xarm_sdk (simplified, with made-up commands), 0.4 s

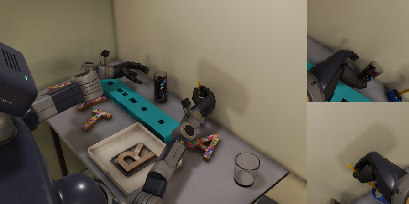R 775 67 167, 56 83 -1, 82 -55 14, 4, tips 16 35 125, 21 55 126, 4 53 125, -13 51 122, -28 50 109. L 734 361 117, 49 -79 -37, -85 -53 0, 84, tips 15 2 124, 24 -96 126, 6 -96 125, -10 -40 66, -21 -39 59. Base. Camera -89 -632 926, 53 60 -59, 73 -68 -2
right.set_servo_cartesian([774.6, 67.2, 166.6, 92.6, -81.9, 143.6])
right.set_gripper_position(32)
right.move_thumb(15.6, 35.4, 124.7)
right.move_index(21.4, 54.7, 126.0)
right.move_middle(3.8, 53.3, 124.5)
right.move_ring(-12.7, 51.5, 121.7)
right.move_little(-27.7, 50.0, 108.7)
left.set_servo_cartesian([734.0, 361.4, 117.2, 179.8, -68.0, -58.2])
left.set_gripper_position(742)
left.move_thumb(15.3, 2.4, 124.2)
left.move_index(23.8, -96.3, 125.6)
left.move_middle(5.8, -96.5, 125.2)
left.move_ring(-10.2, -39.8, 66.1)
left.move_little(-21.1, -39.5, 59.2)
base.move(0.0, 0.0, 0.0)

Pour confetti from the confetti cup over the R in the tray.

right.set_servo_cartesian([775.1, 65.9, 184.0, 91.9, -81.9, 144.1])
right.set_gripper_position(0)
right.move_thumb(16.2, 52.7, 118.7)
right.move_index(20.0, 45.4, 122.9)
right.move_middle(4.5, 48.6, 122.7)
right.move_ring(-12.3, 49.9, 120.5)
left.set_servo_cartesian([734.1, 361.4, 117.1, 179.9, -68.0, -58.2])
left.set_gripper_position(740)
left.move_thumb(15.3, 2.6, 124.1)
left.move_index(23.8, -95.7, 125.7)
left.move_middle(5.9, -96.5, 125.3)
left.move_ring(-10.3, -39.9, 65.8)
left.move_little(-20.8, -39.5, 59.1)
base.move(-0.2, 0.3, 0.0)
